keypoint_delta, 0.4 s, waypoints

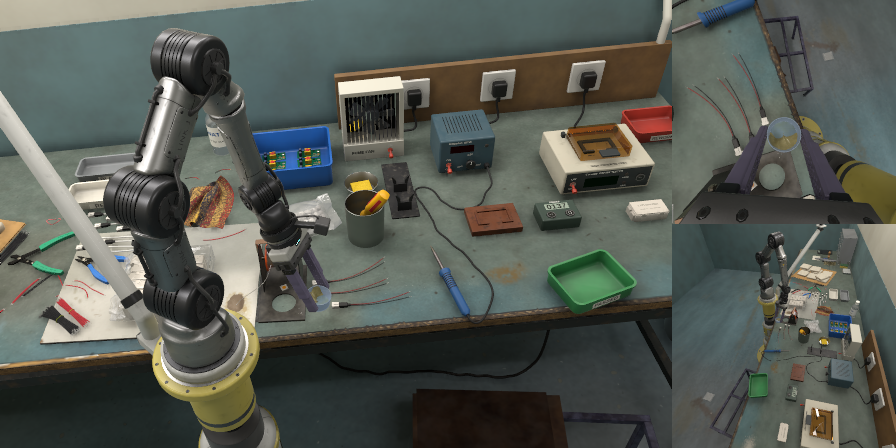R -100 874 743, 32 93 -17, -35 -5 -93, 47. Camera 942, -5 68 73, 100 7 0

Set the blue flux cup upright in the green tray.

R588472509503499489504499502
